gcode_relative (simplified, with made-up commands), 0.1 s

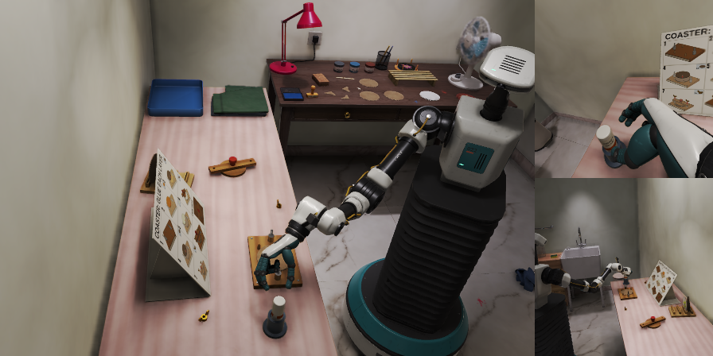R 754 -421 133, 61 37 -70, 52 -85 0, 45, tips 15 17 124, 24 77 126, 7 77 125, -10 40 66, -21 40 60. Base. Camera 1497 -202 1079, -74 -28 -61, -41 91 8

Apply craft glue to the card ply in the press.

G91 G1 X3.3 Y3.1 Z-4.7 A0.0 B0.0 C0.0 S45.4
